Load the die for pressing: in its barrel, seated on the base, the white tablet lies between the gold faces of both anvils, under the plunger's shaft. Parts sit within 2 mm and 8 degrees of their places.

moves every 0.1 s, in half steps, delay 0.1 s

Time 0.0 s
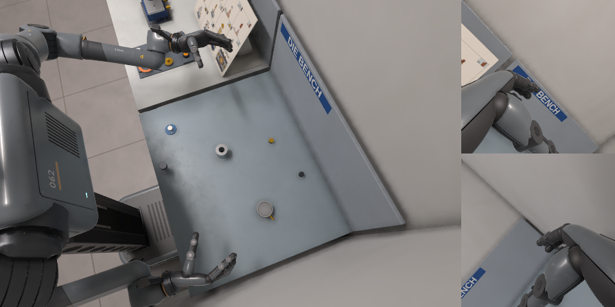C571 R480696250548507587588497452096t517487622i529606624m506607625r482607621e358657210 L482675397562497422422509438096t517513622i529394624m506393625r482393621e352657397

hold
Lm500502500
Lm500519499r501511502
Lm500544486r504542495
Li500501500m500555464r505563468
Lm500541458r504551450
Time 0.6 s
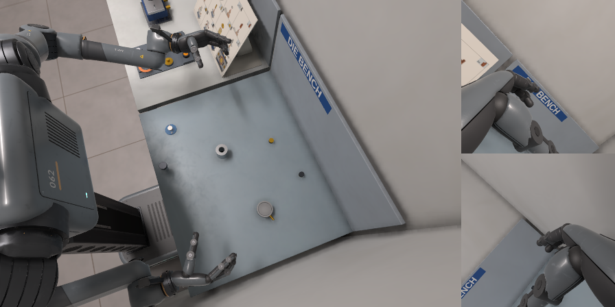C571 R480696250548507587588497452096t517487622i529606624m506607625r482607621e358657210 L482675397562497422422509438086t517513622i529394624m506427617r485423620e352657397

Lm500518469r501523457
hold
Lm500501494r500501493
Lm500500496r500499495
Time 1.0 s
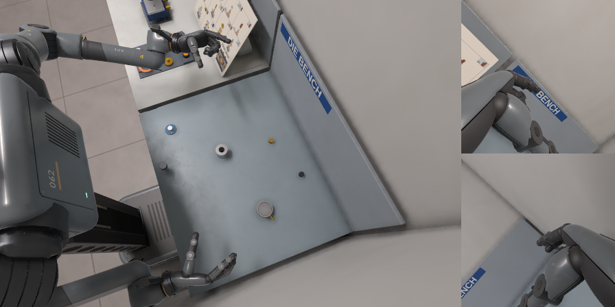C571 R480696250548507587588497452096t517487622i529606624m506607625r482607621e358657210 L482675397562497422422509438071t517513622i529395624m506456579r487461571e352657397

L503502499
L511508498503498502500
L528522494507496507500
L548536489512494511500e534514503
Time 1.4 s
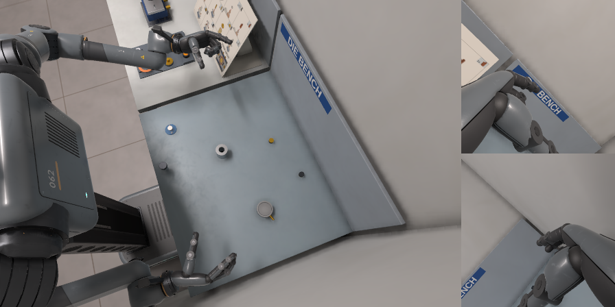C571 R480696250548507587588497452096t517487622i529606624m506607625r482607621e358657210 L484676397563499422422509437071t517513622i529395624m506456575r487459567e353657397

L567548482516492516500e548518503
L580560474522492522500e561520502
L590570462528494526500e574520501
L598576447535498531500e587518500
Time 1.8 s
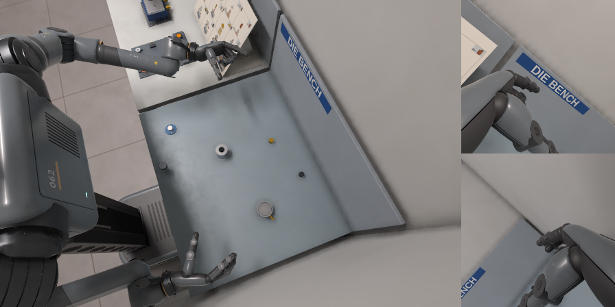C571 R480696250548507587588497452096t517487622i529606624m506607625r482607621e358657211 L499689392565517426425508435071t517513622i529395624m506456575r487459567e363661397

L595576436542504535500
L591574428549508538500
L583568423555514539500e608498490
L569558426558520539500e605488486
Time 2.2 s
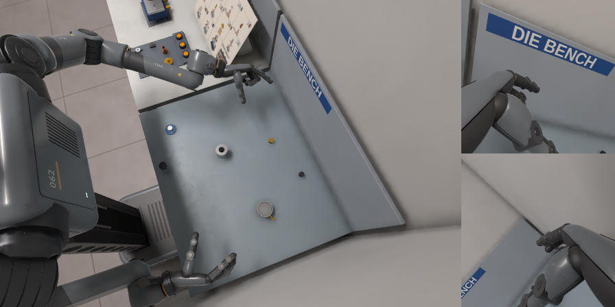C571 R480696250548507587588497452096t517487622i529606624m506607625r482607621e358657211 L519707378553555436420509441071t517513622i529395624m506456575r487459567e384663397

L554548430560524540500e604478485
L542534444561524538500e599472485
L531520458559524534500
L523508472557524531500
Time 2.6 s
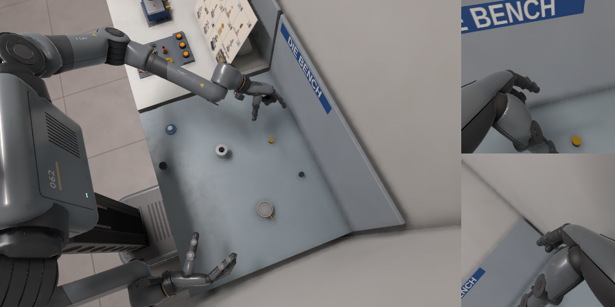C571 R480696250548507587588497452096t517487622i529606624m506607625r482607621e358657211 L529717365523590462408507460071t517513622i529395624m506456575r487459567e406660394

L514500486550520526500
L510494492540516522500
L506492494531512516500
L504492501519508511500
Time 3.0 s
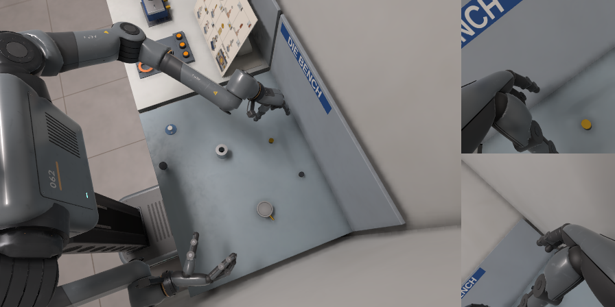C571 R480696250548507587588497452096t517487622i529606624m506607625r482607621e358657211 L532718363503600494403501476071t517513622i529395624m506456575r487459567e421652390

hold
L500498500502500501500
hold
hold
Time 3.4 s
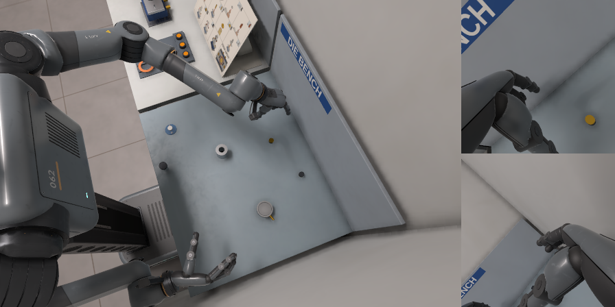C571 R480696250548507587588497452096t517487622i529606624m506607625r482607621e358657210 L532717363500600500403500478071t517513622i529395624m506456575r487459567e424651389

L500502500i500501501
L502516494t500494502i499511502
L501536484t500489502i498516500
L503562473500502500500t500488501
L504580465t500489499i499510492
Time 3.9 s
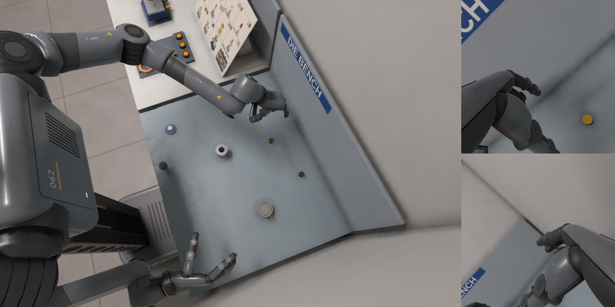C571 R480696250548507587588497452096t517487622i529606624m506607625r482607621e358657210 L532721361500600500403500478060t517508623i528406625m506456575r487459567e424652387

L506580463501502498500t500490494i499511486
L505570467501502498500t500488487i499511486
L503550478t500488486i499510492
L500532486t500490489i499508497e508506477
